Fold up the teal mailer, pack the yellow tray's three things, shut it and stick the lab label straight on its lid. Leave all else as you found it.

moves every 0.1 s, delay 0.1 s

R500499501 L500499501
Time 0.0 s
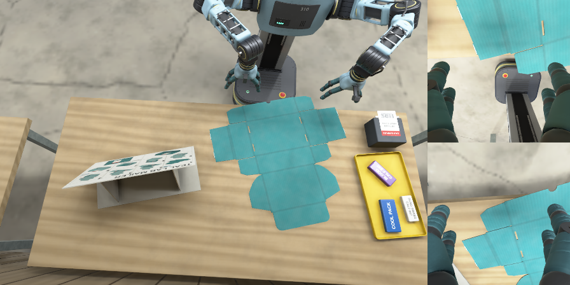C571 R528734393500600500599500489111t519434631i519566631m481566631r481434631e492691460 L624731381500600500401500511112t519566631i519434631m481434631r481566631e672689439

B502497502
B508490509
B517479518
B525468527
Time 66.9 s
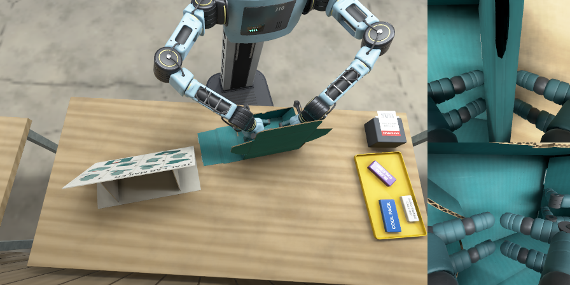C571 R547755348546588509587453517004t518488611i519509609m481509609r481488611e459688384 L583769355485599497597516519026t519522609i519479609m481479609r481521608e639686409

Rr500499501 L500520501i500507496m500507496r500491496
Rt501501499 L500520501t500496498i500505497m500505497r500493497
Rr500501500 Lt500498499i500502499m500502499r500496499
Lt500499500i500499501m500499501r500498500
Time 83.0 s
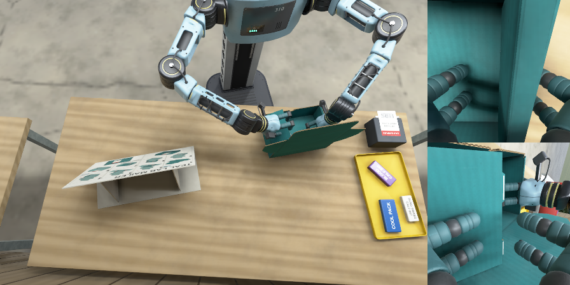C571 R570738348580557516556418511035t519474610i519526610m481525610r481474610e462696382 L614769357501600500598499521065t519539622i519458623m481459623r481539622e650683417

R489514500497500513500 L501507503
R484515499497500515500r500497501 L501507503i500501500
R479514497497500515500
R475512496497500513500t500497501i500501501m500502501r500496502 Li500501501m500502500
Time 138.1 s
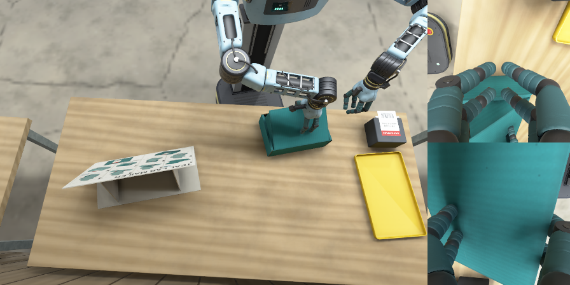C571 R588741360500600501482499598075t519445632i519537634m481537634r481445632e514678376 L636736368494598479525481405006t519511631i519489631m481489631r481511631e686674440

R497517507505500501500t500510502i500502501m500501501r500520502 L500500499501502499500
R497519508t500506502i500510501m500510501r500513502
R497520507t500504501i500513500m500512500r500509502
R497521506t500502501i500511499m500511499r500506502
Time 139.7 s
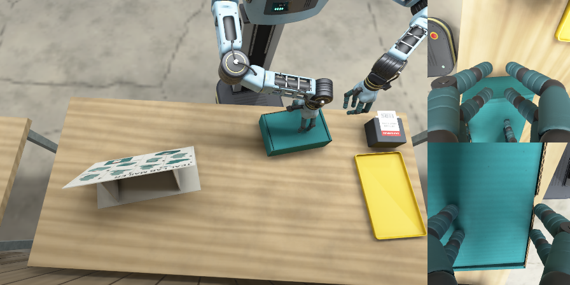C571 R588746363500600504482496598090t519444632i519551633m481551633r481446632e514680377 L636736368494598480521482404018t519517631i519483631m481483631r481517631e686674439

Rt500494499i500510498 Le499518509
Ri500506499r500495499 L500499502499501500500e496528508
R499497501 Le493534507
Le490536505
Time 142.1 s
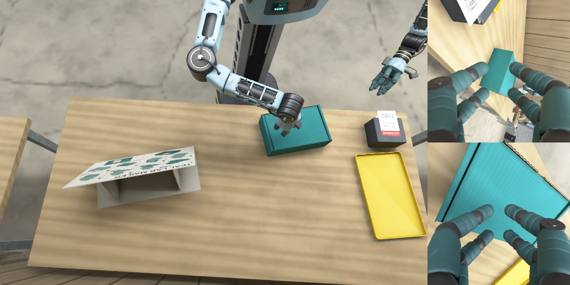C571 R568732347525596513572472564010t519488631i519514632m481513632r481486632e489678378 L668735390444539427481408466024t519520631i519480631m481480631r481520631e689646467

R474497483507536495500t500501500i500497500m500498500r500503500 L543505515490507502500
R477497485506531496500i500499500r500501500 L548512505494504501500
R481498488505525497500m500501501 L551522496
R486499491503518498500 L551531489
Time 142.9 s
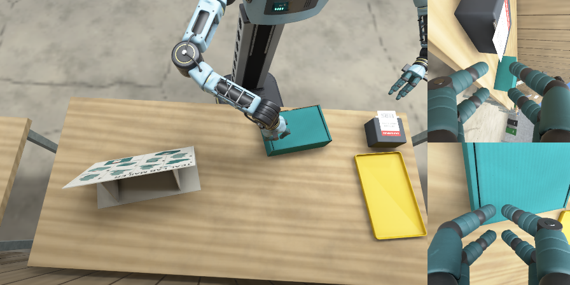C571 R558731339537593507591462518005t519489631i519511631m481511631r481489631e477679383 L694747391436529428481404479024t519520631i519480631m481480631r481520631e689680473

L488513484
L487509488
L489506492
hold
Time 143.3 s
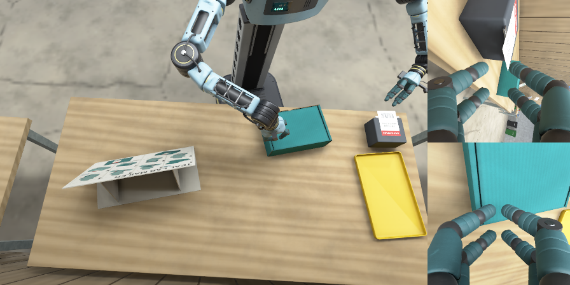C571 R558731339537593507591462517005t519489631i519511631m481511631r481489631e477679383 L691751386437529428481404478024t519520631i519480631m481480631r481520631e686687470

hold
hold
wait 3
L494499495
L488499489
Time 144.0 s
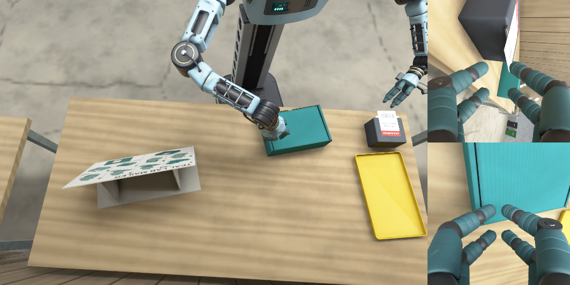C571 R558731339537593507591462518005t519489631i519511631m481511631r481489631e477679383 L690752385437529428481404478024t519520631i519480631m481480631r481520631e686688470

L480499480
L474499474
L474499473
L477499477
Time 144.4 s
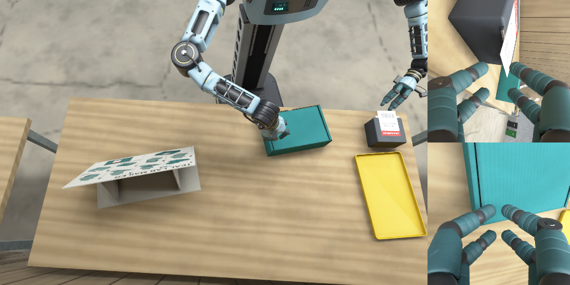C571 R558731339537593507591462518005t519489631i519511631m481511631r481489631e477679383 L686752380437529428481404478024t519520631i519480631m481480631r481520631e686689469

L485499485
hold
hold
Lt500495500i500506500m500504500r500496500
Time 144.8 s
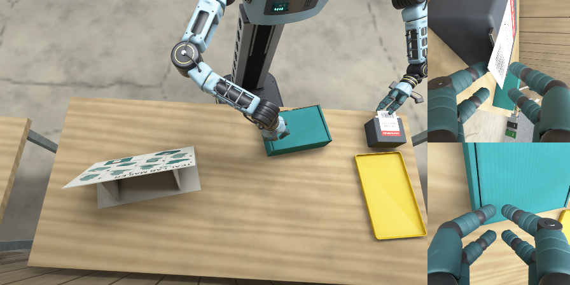C571 R558731339537593507591462518005t519489631i519511631m481511631r481489631e477679383 L681752374437529428481404478024t519520631i519480631m481480631r481520631e685691468

hold
Lt500495500m500504500
Lt500495500i500506500m500504500r500496500
Lt500495500i500506500m500504500r500496500
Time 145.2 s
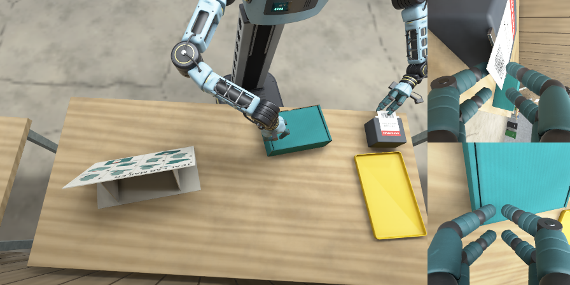C571 R558731339537593507591462518005t519489631i519511631m481511631r481489631e477679383 L680752373437529428481404478014t519515631i519485631m481484631r481516631e685691467

Lt500495500i500506500m500504500r500496500
Lt500495500i500506500m500504500r500496500
Lt500495500i500506500m500504500r500496500
Lt500495500m500504501r500496501
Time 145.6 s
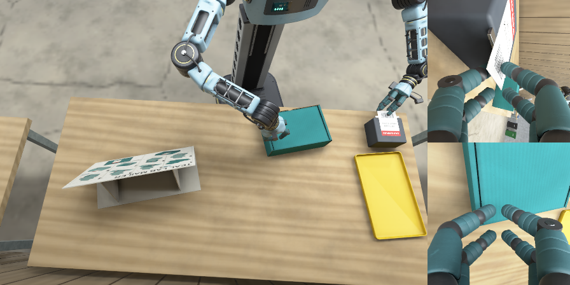C571 R558731339537593507591462518005t519489631i519511631m481511631r481489631e477679383 L680752373437529428481404478002t519509631i519492631m481488631r481512631e685691467

Lt500500499m500504500r500496500
Lt500500499i500502499m500505500r500496500
Lt500497499i500504499m500501500r500499500
Lt500492497i500509496m500506497r500494497
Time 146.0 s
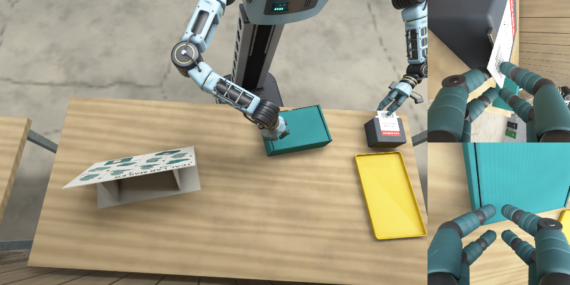C571 R558731339537593507591462518005t519489631i519511631m481511631r481489631e477679383 L680752374437529428481404478000t519509631i519493632m481493631r481508631e685691468

Lt500488496i500514493m500512494r500488494
Lt500487494i500518490m500515492r500485492
L498497503
L498495506i500518490
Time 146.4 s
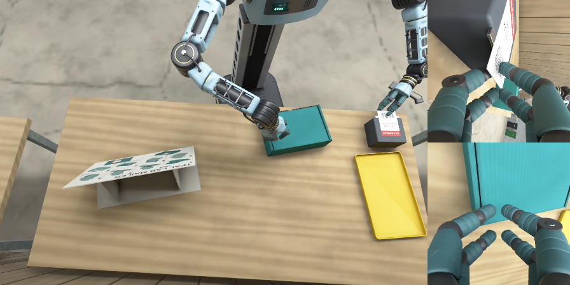C571 R558731339537593507591462518005t519489631i519511631m481511631r481489631e477679383 L680752373437529428481404478000t519506631i519494632m481494630r481506630e685691467

L499492511
L500489516
L504482520i500517491
L507478522
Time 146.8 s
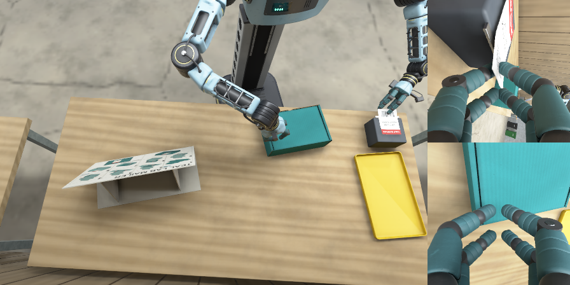C571 R558731339537593507591462518005t519489631i519511631m481511631r481489631e477679383 L680751376437529428481404478000t519506631i519495631m481495630r481506630e686688470

L514472523
L518468524
L519468522
L516472518
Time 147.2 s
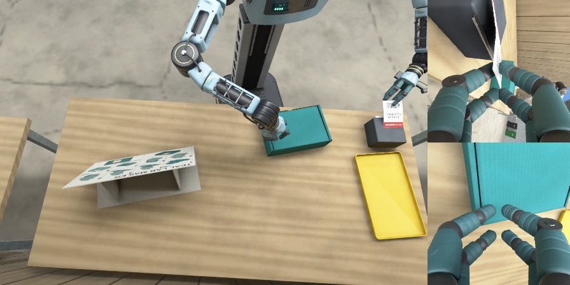C571 R558731339537593507591462518005t519489631i519511631m481511631r481489631e477679383 L684743382438529428481404478000t519506631i519495631m481495630r481506630e689677473

L511480512
hold
hold
hold
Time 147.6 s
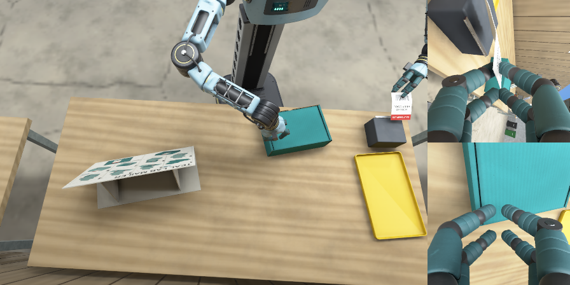C571 R558731339537593507591462518005t519489631i519511631m481511631r481489631e477679383 L689737387437529428481404478000t519506631i519495631m481495630r481506630e691667472

hold
hold
hold
hold
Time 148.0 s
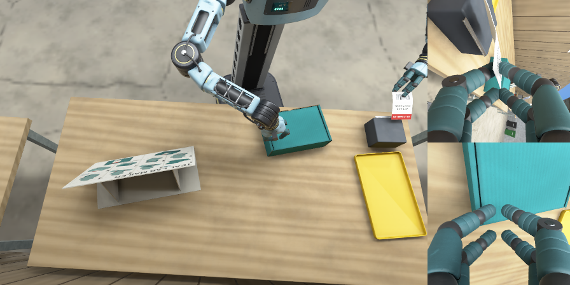C571 R558731339537593507591462518005t519489631i519511631m481511631r481489631e477679383 L689736387437529428481404478000t519506631i519495631m481495630r481506630e691667472

L498499502
hold
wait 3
L491496499
L481494496501499501500
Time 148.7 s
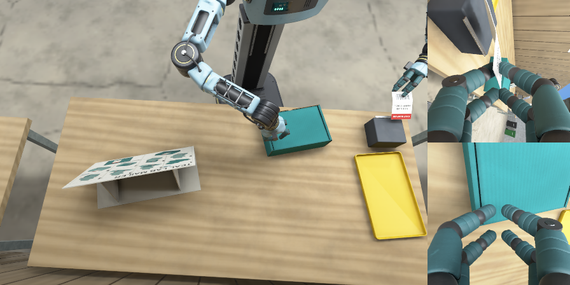C571 R558731339537593507591462518005t519489631i519511631m481511631r481489631e477679383 L689736387437529428481404478000t519506631i519495631m481495630r481506630e691667472

L465490492502498502500
L451487489504497503500
L439485487505496503500
L431485486506495504500
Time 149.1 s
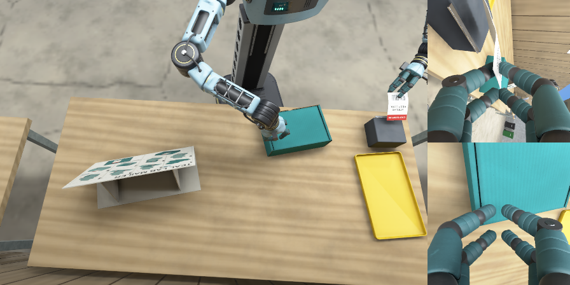C571 R558731339537593507591462518005t519489631i519511631m481511631r481489631e477679383 L681734385438529427483404477000t519506631i519495631m481495630r481506630e691661470

L428486485506495504500
L428488485506496504500
L426490484506496504500
L423491483506496504500
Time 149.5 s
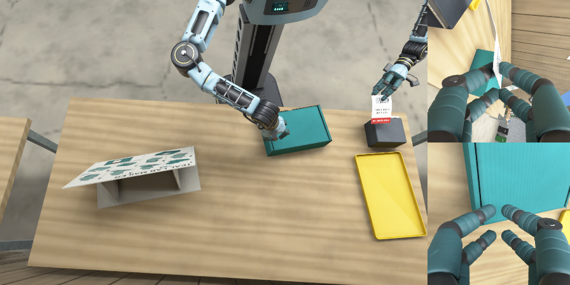C571 R558731339537593507591462518005t519489631i519511631m481511631r481489631e477679383 L663731380440531426487405471000t519506631i519495631m481495630r481506630e691654469

L417492481506495504500
L412493481507495504500
L409492479507494505500
L407491478507494505500
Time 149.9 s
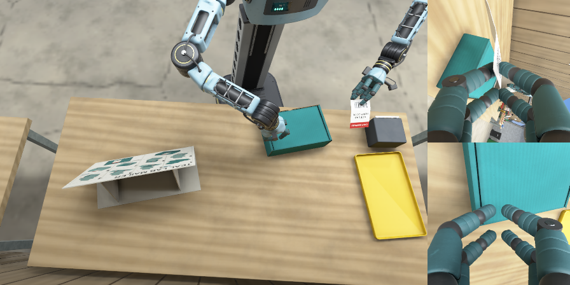C571 R558731339537593507591462518005t519489631i519511631m481511631r481489631e477679383 L637729373443534425494407463000t519506631i519495631m481495630r481506630e691664471

L407491478506494505500
L407491478506494505500
L412491479506495505500
L418492480506495504500
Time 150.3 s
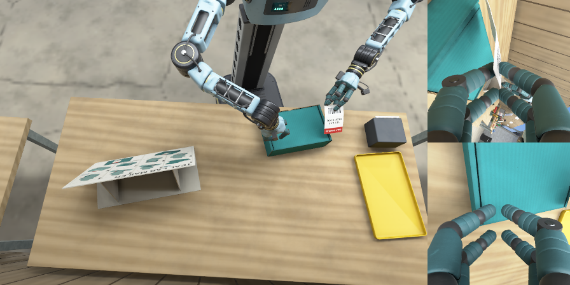C571 R558731339537593507591462518005t519489631i519511631m481511631r481489631e477679383 L609727366446536424501410456000t519506631i519495631m481495630r481506630e683694469

L428493483505495504500
L438495485505496503500
L452496489503497502500
L466497493502498502500
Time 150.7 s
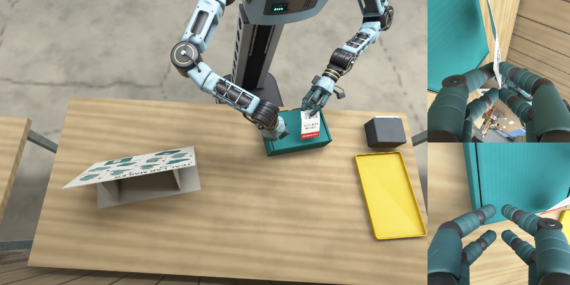C571 R558731339537593507591462518005t519489631i519511631m481511631r481489631e477679383 L586726360448538424507413451000t519506631i519495631m481495630r481506630e665716459

L480497496
L490498498501499501500
L496499500
hold
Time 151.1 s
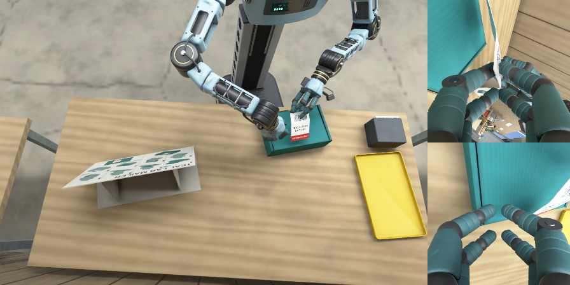C571 R558731339537593507591462518005t519489631i519511631m481511631r481489631e477679383 L578725358449539424509414450000t519506631i519495631m481495630r481506630e657721454

hold
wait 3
L502500500
hold
hold
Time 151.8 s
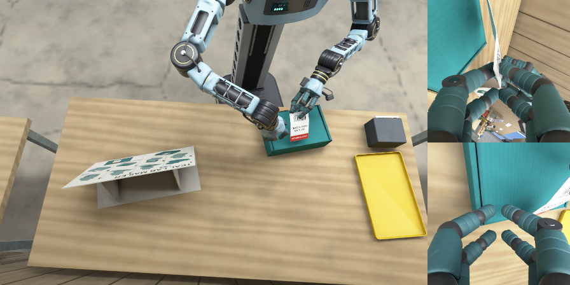C571 R558731339537593507591462518005t519489631i519511631m481511631r481489631e477679383 L577725358449540424510414449000t519506631i519495631m481495630r481506630e657721454

L501500501
hold
hold
L499504502500501498500
L498510502500502497500
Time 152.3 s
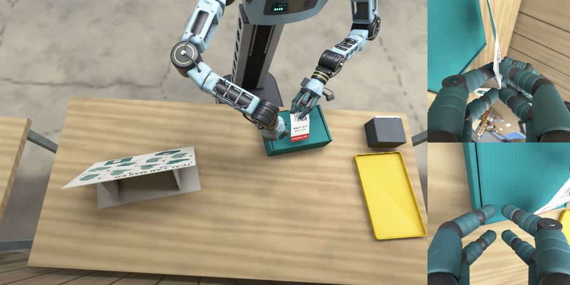C571 R558731339537593507591462518005t519489631i519511631m481511631r481489631e477679383 L578725358449540424510414449000t519506631i519495631m481495630r481506630e657721454

L497517502500503494500
R502500502 L496521503501504494500
R511503504 L496521507505503495500
R522507507 L497520511510502498500e499499497
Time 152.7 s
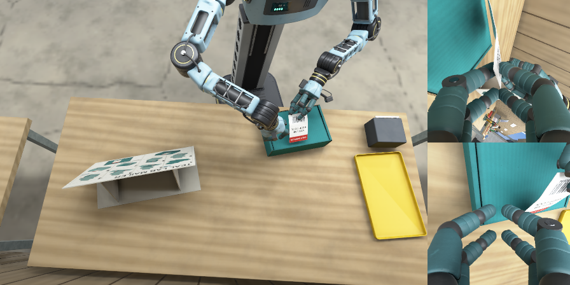C571 R558731339537593507591462518005t519489631i519511631m481511631r481489631e477679383 L577729358449542425505414449000t519506631i519495631m481495630r481506630e657720453

R536513510 L497520513513501500500e499500499
R546517513500501500500 L498521514514501501500e499500501
R550521515 L498522513513500502500e499500500
R547524516 L499520510511500502500e500500499
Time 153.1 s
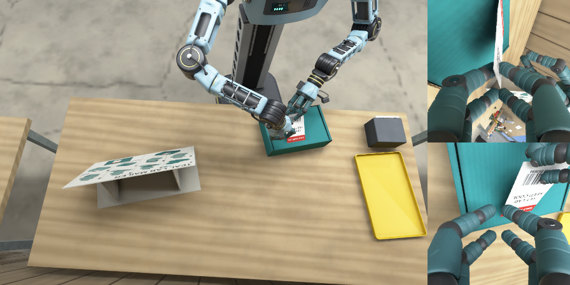C571 R566734341537593507591462517005t519489631i519511631m481511631r481489631e483681381 L576736361448551431502420440000t519506631i519495631m481495630r481506630e657720453

R536525514 L499516507510500502500t499489495i501517491e500500497
R524524512 L499512504508500501500i501517491
R513523508 Li501517491
R507522505 L499504501503500500500i501517492
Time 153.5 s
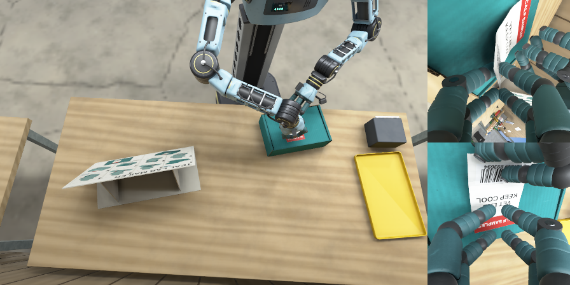C571 R579742345537593507591462517005t519489631i519511631m481511631r481489631e492685379 L576742364447557437504428431000t519506631i519495631m481495630r481506630e657720453

R503518503 Li501517492
R502515503 Li501517491
Rt500497501
R502511503t500495502r500496502
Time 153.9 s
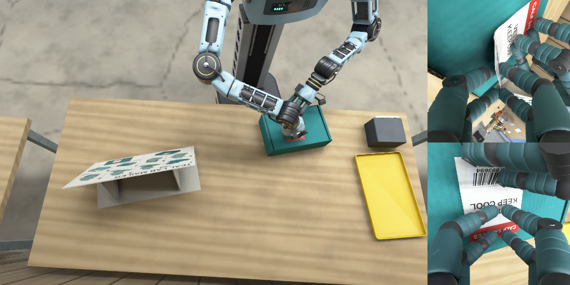C571 R580746346537593507591462517002t519493629i519511631m481511631r481492629e493687380 L576743364447559439504430429000t519506631i519494632m481495630r481506630e657720453

Rt500493503r500494503
Rt500491504r500493504 Lt500492496i501513493m500510495r500490495
Rt499490505r500491504 Lt500497499i500505498m500503499r500497499
Rt499489505r500490505 Lt500501500i500499500m500499500r500501500
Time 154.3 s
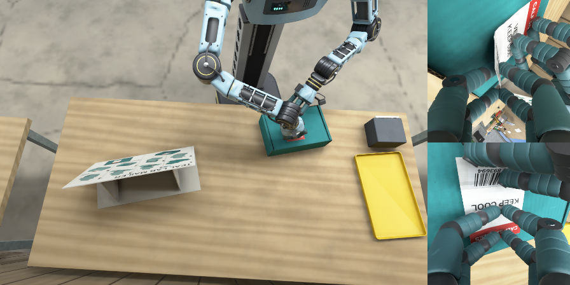C571 R580747346537593507591462517000t519494628i519511631m481511631r481494628e493687380 L576743364447559439504430429000t519506631i519494632m481495630r481506630e657720452

Rt499488505r500489505 Lt500503500i500497500m500497500r500503500
Rt499487505r500488505 L500498501t500505500i500495500m500495500r500505500
Rt500486506r500488505 Lt500507500i500492499m500494500r500505500
Rt500485506r500487505 Li500492499
